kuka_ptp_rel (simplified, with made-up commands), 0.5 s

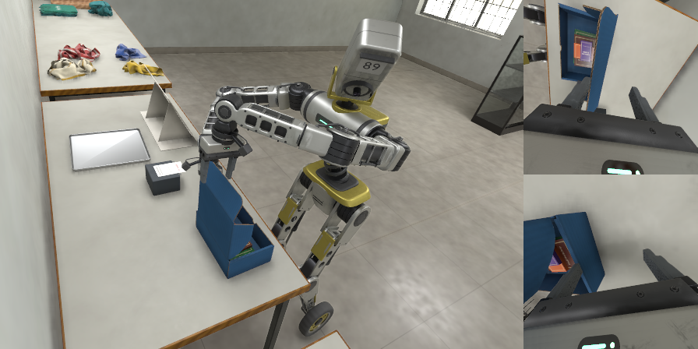R joints 70 48 -87 97 -95 68 -130, 449 -167 76, 2 27 -96, -4 -96 -27, 110. L joints 109 5 -97 56 -76 92 -42, 545 14 325, 10 0 -99, 99 -5 10, 70. Torso joints 428. Base. Camera 939 657 892, -53 -61 -58, -81 57 14

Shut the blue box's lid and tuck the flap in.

L: PTP_REL {A1 -1.73, A2 -7.14, A3 0.22, A4 -16.96, A5 2.10, A6 5.99, A7 -9.38}
